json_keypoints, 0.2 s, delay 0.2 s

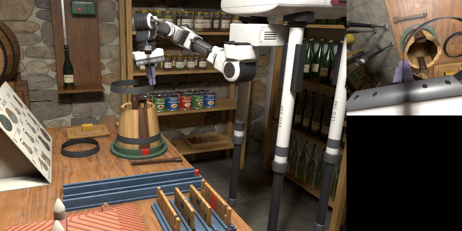R 578 -75 278, -14 0 -99, 99 1 -14, 2. Base. Camera 908 1088 502, -33 -90 -29, -94 33 2
{"arm": {"points": [595.0, -75.3, 396.7, 567.5, -74.9, 279.4, 589.2, -74.7, 276.4]}, "base": [0.0, 0.0, 0.000]}

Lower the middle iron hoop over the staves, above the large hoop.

{"arm": {"points": [596.2, -74.0, 396.4, 569.6, -73.8, 278.9, 589.5, -73.6, 276.1]}, "base": [-28.2, -21.9, 0.000]}
